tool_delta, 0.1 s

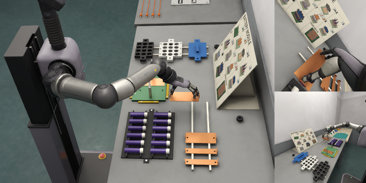R 97 1142 1229, 2 100 0, 100 -2 -4, 81, tips 23 -10 103, 18 88 104, 4 104 102, -10 89 102. Base. Camera 1263, -6 67 74, 100 9 0

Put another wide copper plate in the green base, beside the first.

R549452482500500499500t501488495m499513493 B500500500
